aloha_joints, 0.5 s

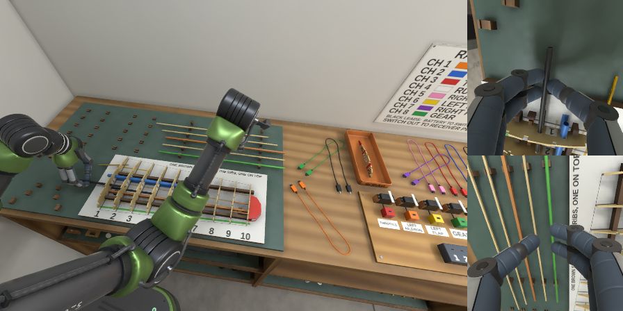R joints 16 27 99 20 -82 158, 664 -343 144, 13 3 -99, -97 -19 -13, 11, tips 0 -15 145, 12 13 146, -12 14 147. L joints -25 -1 126 -17 -100 -150, 410 88 56, -19 -3 -98, 96 20 -19, 3, tips 0 11 145, 12 -9 147, -12 -9 147. Torso joints 619. Base. Camera 224 -458 650, 59 17 -79, 33 -94 4
[-0.432, -0.021, 2.199, -0.301, -1.752, -2.626, 0.02, 0.000, 0.011, 0.145, 0.012, -0.009, 0.147, -0.012, -0.009, 0.147, 0.284, 0.474, 1.731, 0.349, -1.439, 2.763, 0.09, 0.000, -0.015, 0.145, 0.012, 0.013, 0.146, -0.012, 0.014, 0.147, 0.619, 0.000, 0.000, 0.000]

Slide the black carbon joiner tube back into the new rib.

[-0.442, -0.014, 2.191, -0.305, -1.753, -2.618, 0.00, 0.000, 0.008, 0.144, 0.012, -0.007, 0.145, -0.012, -0.006, 0.145, 0.284, 0.474, 1.731, 0.349, -1.439, 2.763, 0.09, 0.000, -0.015, 0.145, 0.012, 0.013, 0.146, -0.012, 0.014, 0.147, 0.619, 0.000, 0.000, 0.000]
